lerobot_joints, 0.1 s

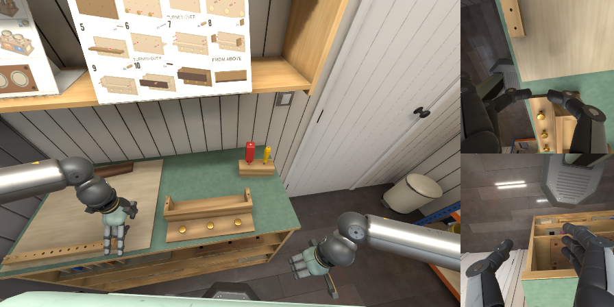R joints 43 67 -89 128 -64 -39 40, 261 -279 901, -1 0 -100, -20 98 1, 83, tips 0 -51 145, 23 50 147, 0 49 147, -23 50 147. L joints 95 77 -123 121 -66 -12 -52, 356 394 992, -2 0 -100, 100 -4 -2, 23, tips 0 24 129, 23 -103 129, 0 -16 130, -23 -103 129. Torso joints 916. Base. Head 2 47. Camera 133 4 1643, 68 3 -73, 4 -100 0
{"right_j1.pos": 43.1, "right_j2.pos": 66.6, "right_j3.pos": -88.8, "right_j4.pos": 127.8, "right_j5.pos": -64.0, "right_j6.pos": -38.7, "right_j7.pos": 40.2, "right_grip.pos": 66, "right_thumb_x.pos": 0.0, "right_thumb_y.pos": -51.0, "right_thumb_z.pos": 145.1, "right_index_x.pos": 23.0, "right_index_y.pos": 49.7, "right_index_z.pos": 146.6, "right_middle_x.pos": 0.0, "right_middle_y.pos": 49.4, "right_middle_z.pos": 146.7, "right_ring_x.pos": -23.0, "right_ring_y.pos": 49.8, "right_ring_z.pos": 146.5, "left_j1.pos": 95.4, "left_j2.pos": 77.1, "left_j3.pos": -123.0, "left_j4.pos": 121.0, "left_j5.pos": -65.9, "left_j6.pos": -12.1, "left_j7.pos": -51.7, "left_grip.pos": 18, "left_thumb_x.pos": 0.0, "left_thumb_y.pos": 24.1, "left_thumb_z.pos": 128.9, "left_index_x.pos": 23.0, "left_index_y.pos": -102.9, "left_index_z.pos": 128.9, "left_middle_x.pos": 0.0, "left_middle_y.pos": -16.2, "left_middle_z.pos": 130.5, "left_ring_x.pos": -23.0, "left_ring_y.pos": -102.7, "left_ring_z.pos": 129.1, "t1.pos": 916.3, "forward.pos": 0.0, "left.pos": 0.0, "turn_left.pos": 0.0, "pan.pos": 2.3, "tilt.pos": 47.0}

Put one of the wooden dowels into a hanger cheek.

{"right_j1.pos": 43.1, "right_j2.pos": 66.5, "right_j3.pos": -88.8, "right_j4.pos": 127.7, "right_j5.pos": -64.0, "right_j6.pos": -38.7, "right_j7.pos": 40.2, "right_grip.pos": 66, "right_thumb_x.pos": 0.0, "right_thumb_y.pos": -51.4, "right_thumb_z.pos": 145.1, "right_index_x.pos": 23.0, "right_index_y.pos": 50.0, "right_index_z.pos": 146.6, "right_middle_x.pos": 0.0, "right_middle_y.pos": 49.7, "right_middle_z.pos": 146.7, "right_ring_x.pos": -23.0, "right_ring_y.pos": 50.1, "right_ring_z.pos": 146.5, "left_j1.pos": 95.2, "left_j2.pos": 84.8, "left_j3.pos": -122.6, "left_j4.pos": 117.1, "left_j5.pos": -65.9, "left_j6.pos": -11.1, "left_j7.pos": -64.3, "left_grip.pos": 14, "left_thumb_x.pos": 0.0, "left_thumb_y.pos": 19.7, "left_thumb_z.pos": 128.9, "left_index_x.pos": 23.0, "left_index_y.pos": -102.9, "left_index_z.pos": 129.1, "left_middle_x.pos": 0.0, "left_middle_y.pos": -16.4, "left_middle_z.pos": 130.7, "left_ring_x.pos": -23.0, "left_ring_y.pos": -102.7, "left_ring_z.pos": 129.2, "t1.pos": 916.3, "forward.pos": -0.1, "left.pos": 0.1, "turn_left.pos": 0.0, "pan.pos": 2.2, "tilt.pos": 47.0}
